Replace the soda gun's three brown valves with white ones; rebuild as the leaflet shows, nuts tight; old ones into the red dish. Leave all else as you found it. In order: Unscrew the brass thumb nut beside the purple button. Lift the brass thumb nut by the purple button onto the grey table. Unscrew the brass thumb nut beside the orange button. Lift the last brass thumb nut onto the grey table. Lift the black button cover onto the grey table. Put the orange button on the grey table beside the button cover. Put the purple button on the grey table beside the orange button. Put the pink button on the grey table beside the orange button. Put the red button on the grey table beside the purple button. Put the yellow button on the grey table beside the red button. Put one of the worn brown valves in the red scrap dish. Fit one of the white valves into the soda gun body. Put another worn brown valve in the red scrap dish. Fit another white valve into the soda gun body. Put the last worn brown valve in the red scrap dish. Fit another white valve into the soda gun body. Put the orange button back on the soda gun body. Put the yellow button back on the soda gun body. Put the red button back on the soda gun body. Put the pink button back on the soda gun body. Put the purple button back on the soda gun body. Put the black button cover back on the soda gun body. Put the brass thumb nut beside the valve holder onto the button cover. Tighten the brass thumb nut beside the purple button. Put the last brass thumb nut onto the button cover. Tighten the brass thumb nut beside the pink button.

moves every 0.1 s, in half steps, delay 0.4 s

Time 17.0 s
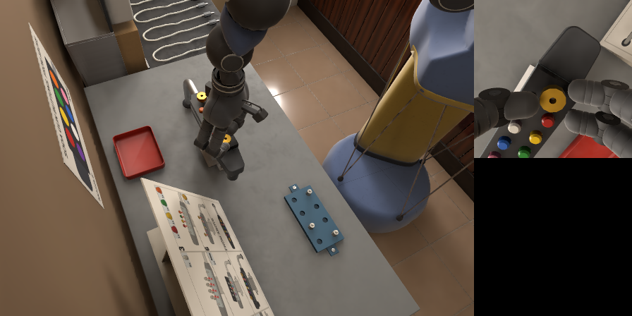C560 R502652350500600500436500423023t500476658i515522660m485522660e519541455

Rt500503500i500498500m500498500e503494497
R502498501500498500500t500505500i500495500m500495500e505488497
R503498503500494500500t500505500e504490498
R503496503500488500500t500501500i500495500m500495500
R502496501500472500500t500498500i500495500m500495500
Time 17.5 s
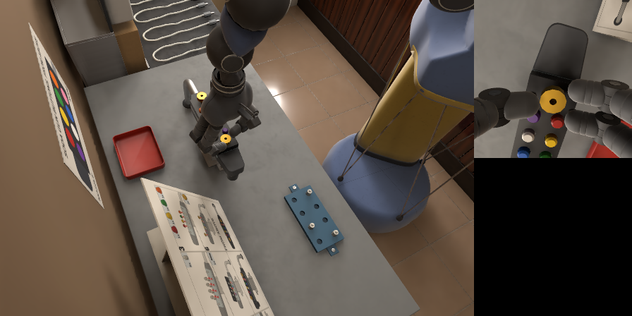C560 R502652350500600500421500439023t500476658i515522660m485522660e518543456

R502498501500454500500i500495500m500495500
R502498501499430502500i500500499m500495500
R504498501499412502500i500501500m500495500
R506496502500400500500m500495500
R507496501500398500500m500495500
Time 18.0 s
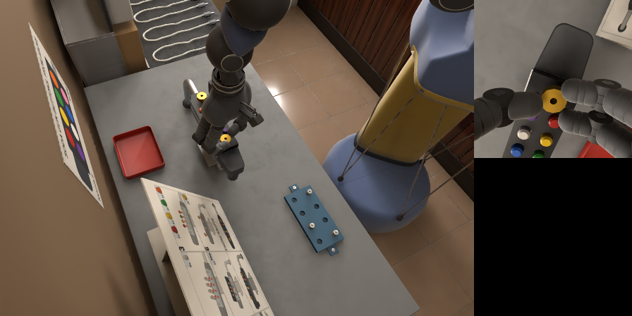C560 R502652350500600501435501424014t500478659i515516661m485515660e520539455

R507496501500398500500t500502500i500499500m500501500
R509496502500398500500t500505498i500496498m500499499
R509496502500398500500t500508497i500494497m500498498
R509496502500398500500t500508496i500492496m500496497
R510496503500398500500
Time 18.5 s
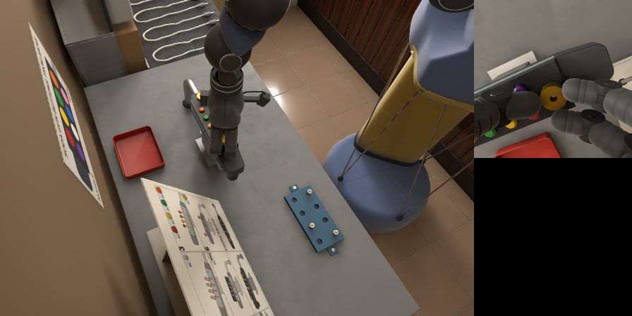C560 R501652350500600500505500400013t500478659i515517661m485509660e522534454

R509496505499398502500t500508496i500491496m500495497
R509496505499396502500
R508496506500396500500
R506496505502396501500
R505496507502394501500
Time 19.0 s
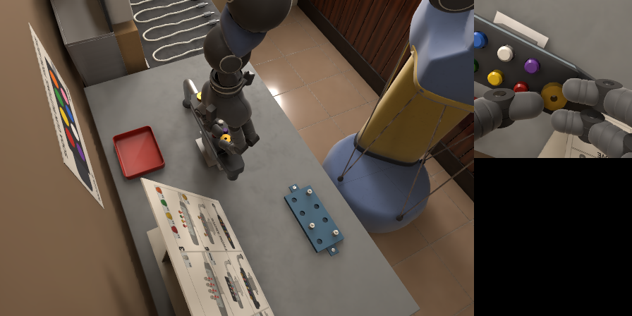C560 R501652350500600500582500443010t500480658i515517661m485509660e526527451

R505496507500392500500
R502496507500394500500e523468478
R502496507500394500500
R501496506499394502500
R501496506500392500500
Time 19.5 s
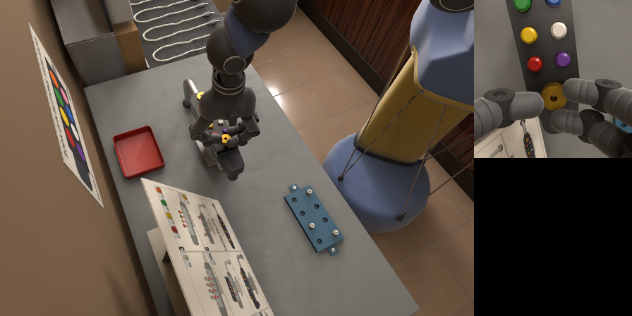C560 R502652350500600501595500533010t500480658i515517661m485509660e532518447

R498496506500394500500
R499496504500396500500
R497496503499394502500
R497496503499392502500
R496496502499394502500e530470460
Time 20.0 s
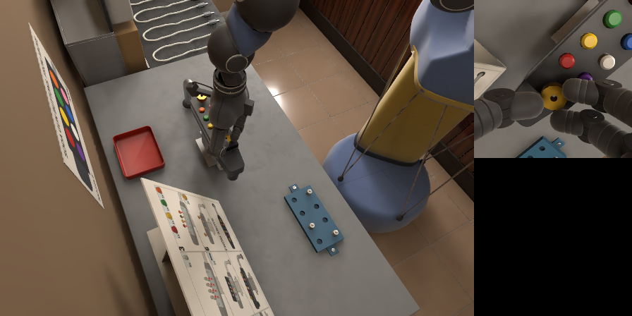C560 R503652350501600501519499598010t500480658i515517661m485509660e540508440

R497496500500394500500
R498496499500394500500
R498496499500392500500
R498496499500406500500
R500496497500444500500
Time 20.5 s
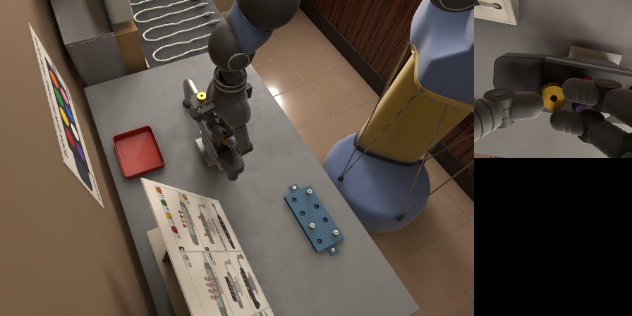C560 R502652351500600500438500579010t500480658i515517661m485508660e547501434

hold
hold
R502496501
hold
hold
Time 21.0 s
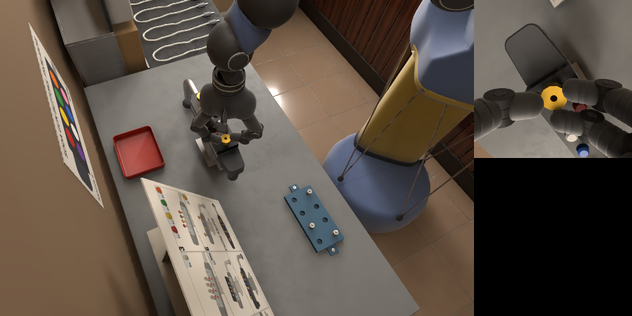C560 R502652351500600501402500518010t500480658i515517661m485508660e555494425

R503496500
hold
R503496503
hold
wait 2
R501496498500502500500t500505498i500494497m500497498e485514503
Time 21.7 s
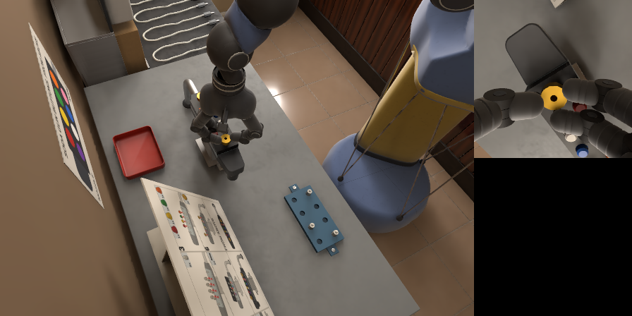C560 R502652351500600500402500518010t500480658i515517661m485508660e555494426

R501496496500508500500t500501500i500499500m500499500e473522514
R501496496499526502500t500499500i500501500m500501500e454538535
R500496497499546502500t500497500i500503500m500503500e440550549
R501498498500574500500t500496500i500505500m500505500
R501498498500596500500t500494500i500506500m500509500
R503496497500604500500t500498500i500503499m500514500
R504496498500608500500t500501500i500501499m500514500
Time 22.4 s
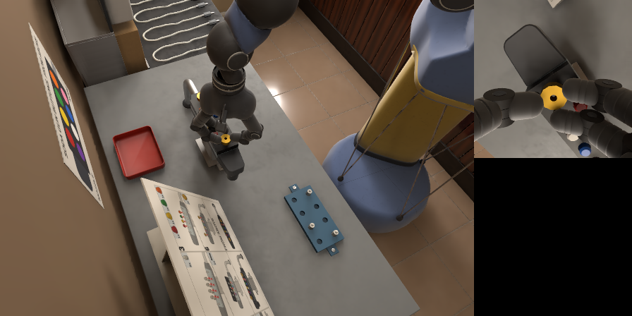C560 R502651351500600500405500530011t500480658i515517661m485509660e548500434

R503496503500606500500t500502500i500499499m500507500
R503498503500606500500m500501500
R502498501500606500500m500497500
R502498501500606500500
R503496500500606500500
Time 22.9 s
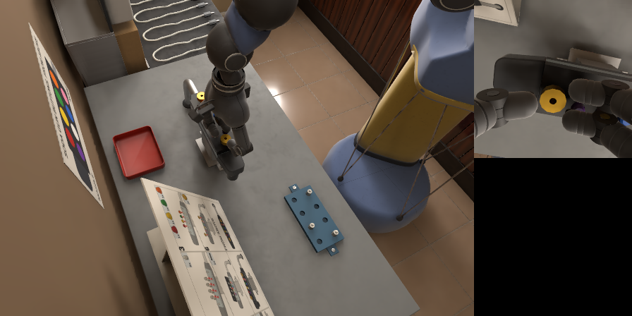C560 R502651350500600500452500588024t500475659i515523660m485522660e540507440

R504496501500606500500
R503496503500602500500
R503496503500596500500e482528503
R503496500501590498500
R503496500501594498500e486524499
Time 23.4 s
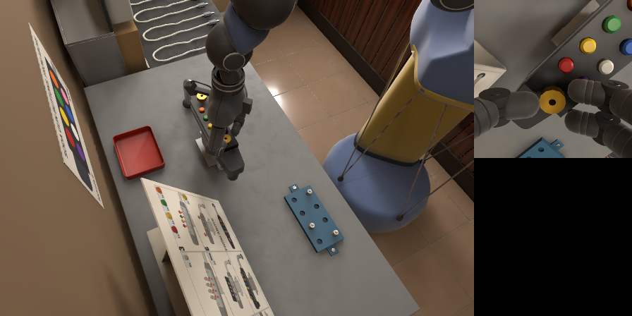C560 R502652351500600500544500590023t500477659i515522660m485522660e533517447

R502498501500598500500
R502498501500600500500
R503496503500600500500
R504496501500600500500
R504498501500600500500
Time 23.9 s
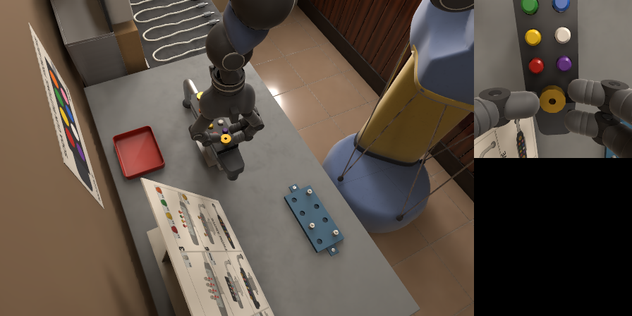C560 R502651351501600500597500523023t500477659i515522660m485522660e529523450

R503498500500600500500
R502498501501602498500
R502496501501602498500
R503496503500602500500
R503496503500600500500
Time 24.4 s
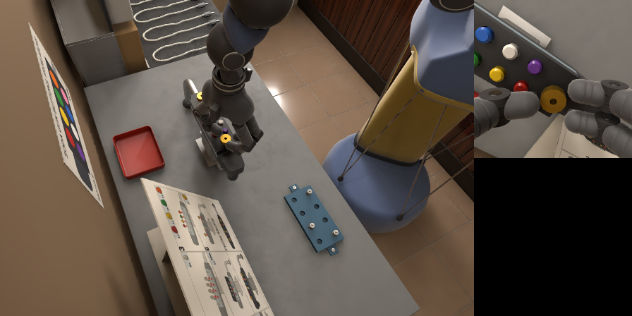C560 R502652351500600500578500438023t500477659i515522660m485522660e524531454

R504496501500600500500
R504498501500600500500
R503496500500602500500
R502496501500600500500
R502496501500576500500
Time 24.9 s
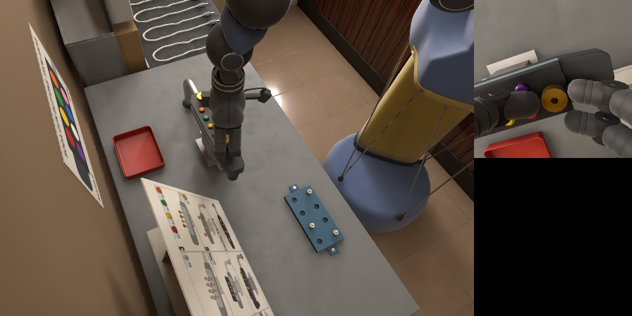C560 R502652351500600500498500400023t500477659i515522660m485522660e521538456

R503498503500536500500
hold
R504496501
hold
hold
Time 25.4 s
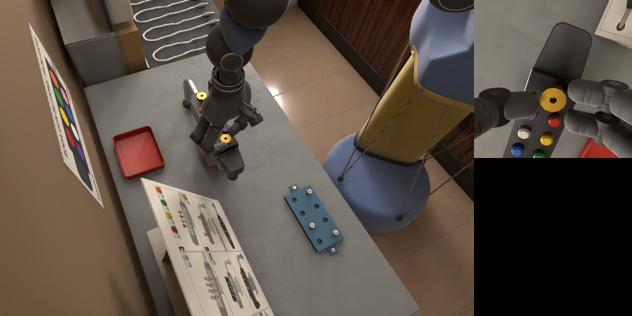C560 R502652351500600500422500438023t500477659i515522660m485522660e518543456

hold
R503496500
hold
R503496500
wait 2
Rt500504500i500495500m500495500
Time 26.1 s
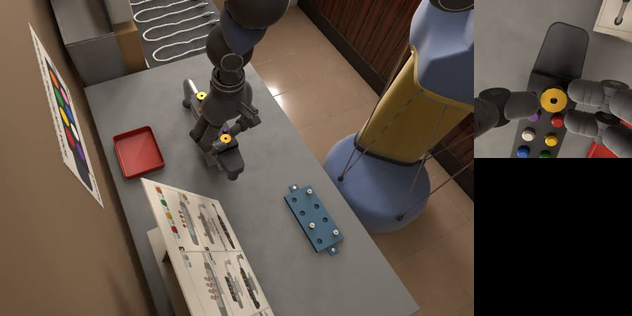C560 R502652350500600500421500438023t500477659i515522660m485522660e518543456

R503498500500498500500e502490494
R503498500500496500500t500504500i500495500e505486494
R502496501500490500500t500499500i500495500m500495500
R502498501500472500500i500495500m500495500
R502498501499454502500i500495500m500501500
R503498503499430502500i500495500m500502500
R503496503500410500500t500502500i500499500m500499500
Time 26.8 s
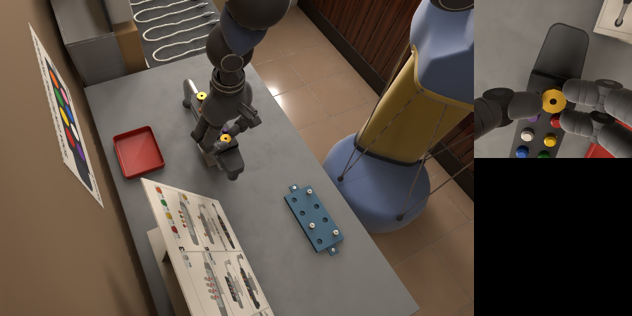C560 R502652350500600500423501436015t500480659i515517660m485517660e519541455

R504496501500400500500t500505498i500497497m500495498
R504496501500398500500t500508496i500495496m500493497
R503496503500398500500t500508496i500493495m500494497
R503496503500398503500i500492496m500493497
R503496503499400502500
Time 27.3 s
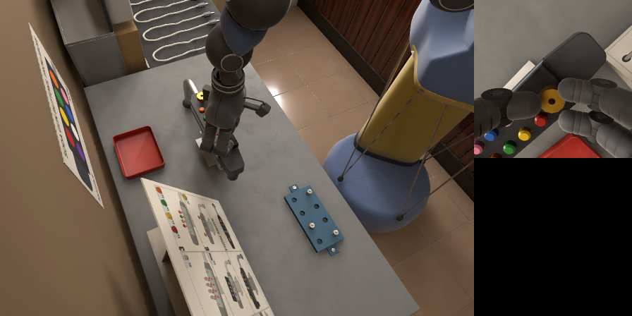C560 R502652350500600500470500405013t500479659i515514661m485515660e521538455

R502496501500400500500
R502496501500400500500t500508496
R503496500500398500500
R502496501500398500500
R502496501500398500500
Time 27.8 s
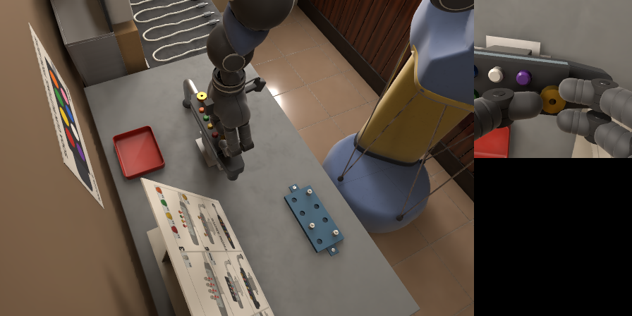C560 R502652350500600500557500418012t500479658i515514661m485514660e524531453

R502496501499394502500
R503496500499396502500
R503496500499396502500
R503496500500394500500
R503496500502394501500
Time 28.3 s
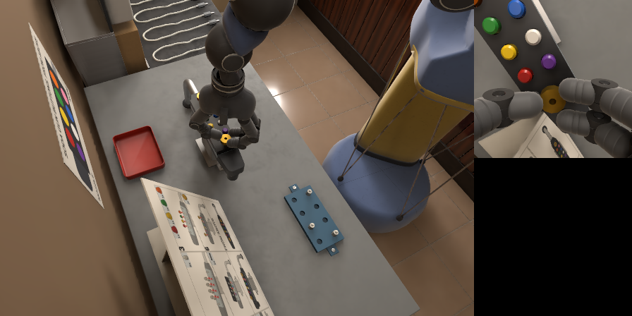C560 R502652350501600500600499496012t500480658i515514661m485514660e529523450

R503496500500394503500
R503496500499394502500
R503496500500394500500
R503496500500394500500e528468466
R503496500500392500500
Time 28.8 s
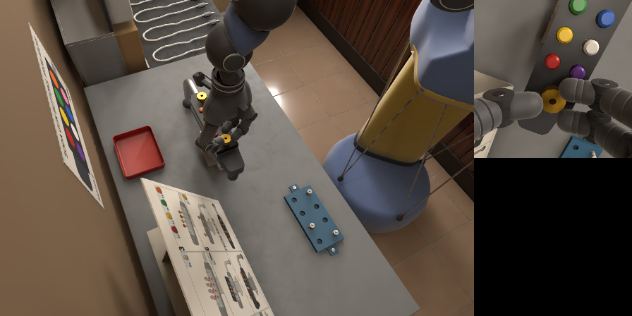C560 R502652350500600501562499579012t500480659i515514661m485514660e535514445

R504496501500394500500
R504496501499394502500
R504496501499394502500
R504496501500394500500
R504496501500394500500
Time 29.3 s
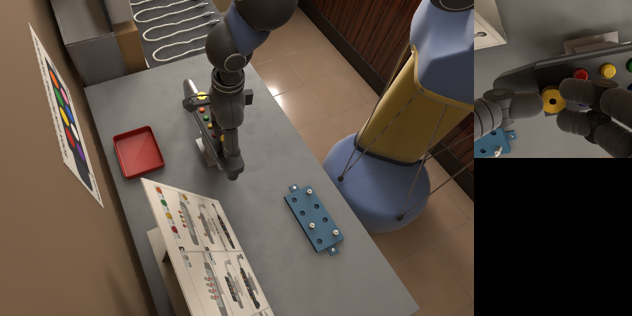C560 R502651350500600501471499596012t500480659i515514661m485514660e543505438

R504496501500408500500
R504496501500446500500
hold
hold
R504498501498504499500t500507496i500493496
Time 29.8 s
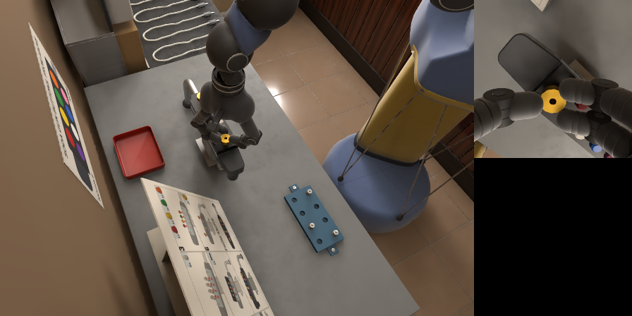C560 R502651350500600501405500532012t500480659i515514661m485514660e552497429

R504498501498510499500t500503498i500497498m500497498e473520517
R504498501500526500500t500499500i500501500m500501500e452538541
R504498501500548500500t500498500i500502500m500502500e437556555
R503496503500576500500t500496500i500503500m500503500
R502496501500596500500t500495500i500505500m500504500e454546535
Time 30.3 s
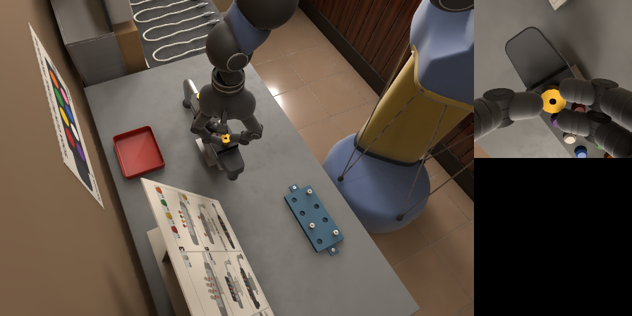C560 R502651350500600500402500518012t500480659i515514661m485514660e554495427

R503494500502606501500t500498500i500506499m500505500
R504498501500606500500m500504500
R504498501500606500500t500501500
R502498501500606500500
R502496501502606501500
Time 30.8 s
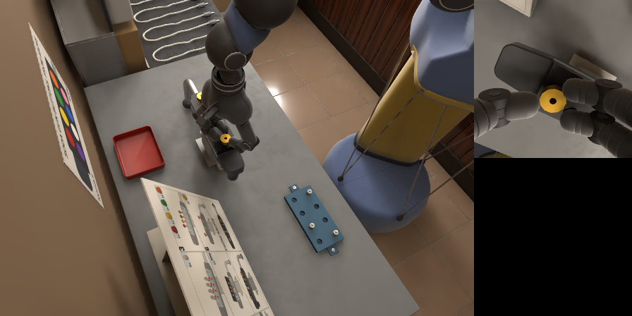C560 R502651350500600500429500570020t500476658i515518661m485518660e543505439

R504498501500606500500
R504498501500606500500
R503498503500604500500
R502496501501600498500
R502496501500596500500e487520500
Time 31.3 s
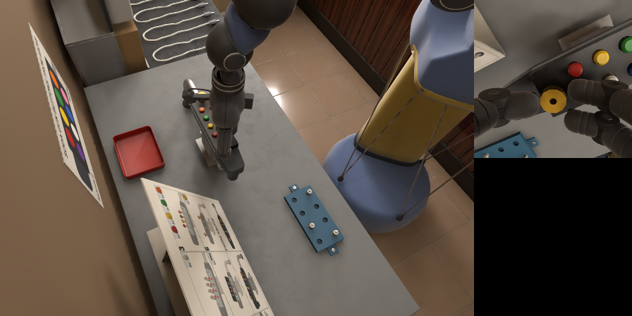C560 R502651350500600500516500599023t500476658i515522660m485521660e535514445

R502496501500592500500
R504494501500594500500
R504496501500598500500
R502498501500600500500
R502498501501600498500
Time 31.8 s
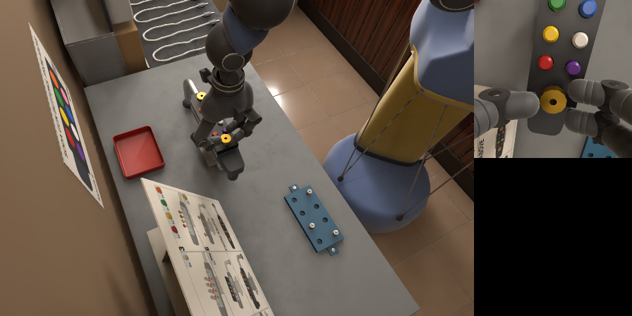C560 R502652350500600500588500548023t500476658i515522660m485522660e529522450

R502498501501602498500
R503496500500602500500
R504498501500602500500
R504496501500600500500
R503496503500600500500
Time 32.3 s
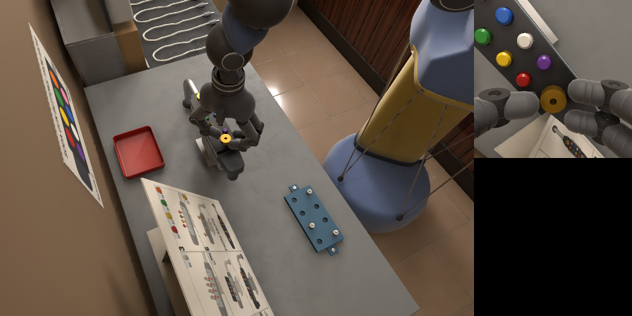C560 R502651350500600500593500463023t500476658i515522660m485522660e525529453

R502496501500602500500
R504498501500602500500
R504498501500602500500
R503496500500602500500
R502496501500600500500
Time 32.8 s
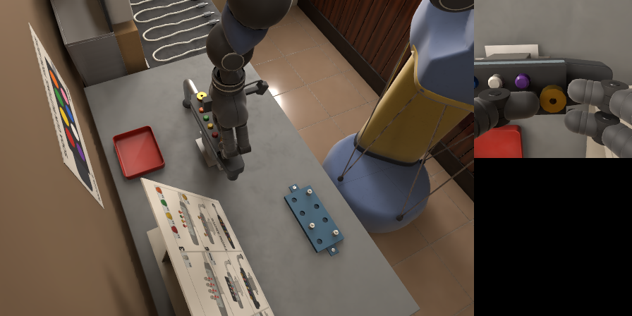C560 R502651350500600500527500404023t500476658i515522660m485522660e521536455

R503498503500600500500
R503496503500580500500
R502496501500540500500
R503496500
R504496501500500500500
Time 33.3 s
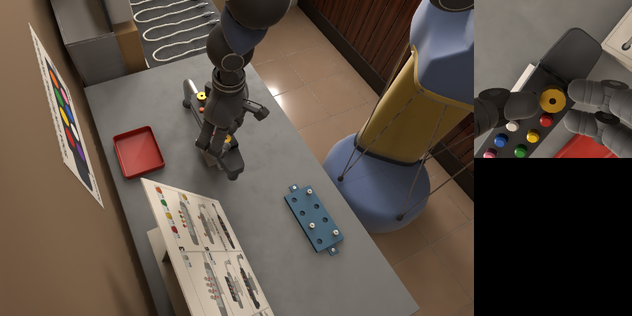C560 R502651350500600500440500420023t500476658i515522660m485522660e519542456

hold
Rt500506500i500495500m500495500
R503498500e503494497
R503498500500496500500i500495500m500495500e504490495
R503496500500492500500t500499500i500495500m500495500e503494497
R502498501500482500500i500495500m500495500
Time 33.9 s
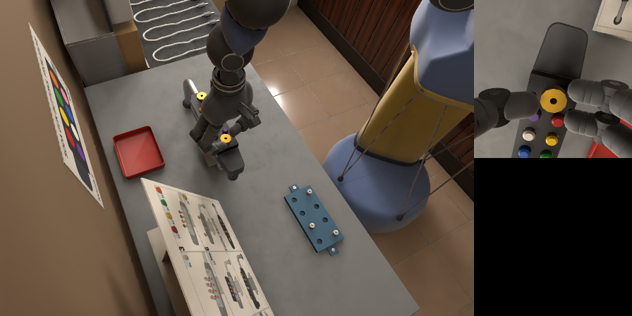C560 R502651350500600500421500439023t500477658i515522660m485521660e518543456

R502498501500464500500i500495500m500494500
R504498501500440500500i500500499m500494500
R504498501500418500500i500500499m500494499
R506498502500404500500m500494499
R506498502500400500500t500502500i500499500m500498499
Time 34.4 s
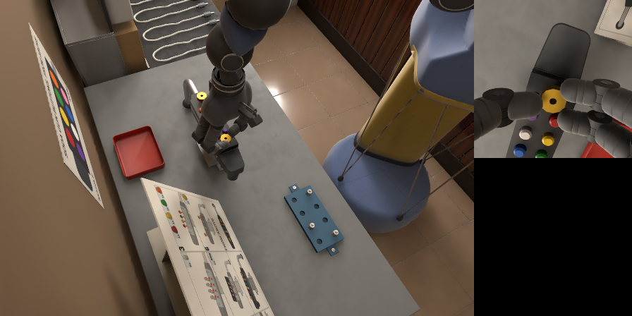C560 R502651350500600500427501432014t500479659i515515661m485515661e519541455

R507498503500398500500t500505499i500496499m500497498
R507498503500398500500t500508497i500494498m500496497
R509498502500396500500t500508496i500492496m500494496
R509498502500398500500
R507498503499398502500t500509496i500491496m500493496
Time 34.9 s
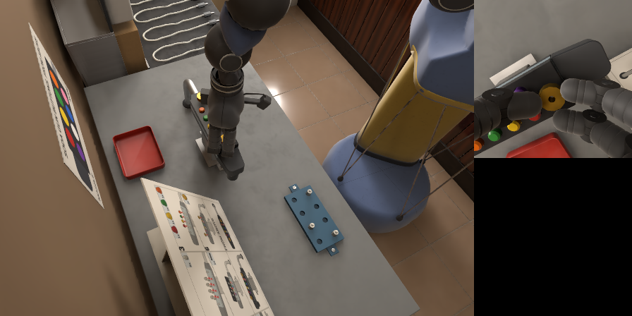C560 R501651350500600500504500400012t500479659i515516661m485511661e522535454

R507498503499398502500
R506498505500398500500
R505498504500398500500
R505498504500396500500
R505498504500398500500
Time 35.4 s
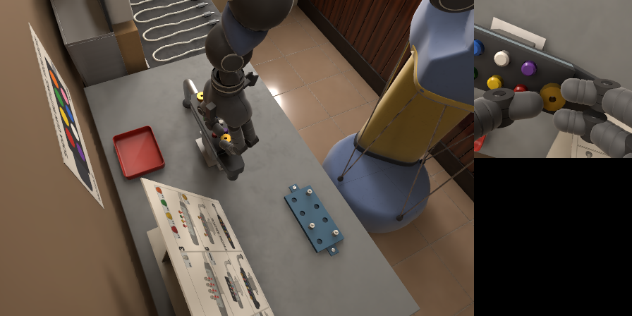C560 R502651350500600500582500443011t500480659i515516661m485511661e526528452

R505498504500396500500
R502498504499394502500
R502498504499394502500
R502498504500394500500
R500498503502392501500
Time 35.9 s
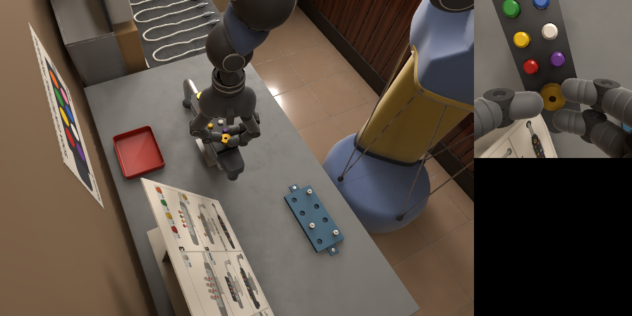C560 R502651350501600500598499521011t500480659i515516661m485511661e530521449

R502498501502392501500
R502498501500394500500
R502498501500396500500
R500498503499394502500e528468469
R500498500499394502500
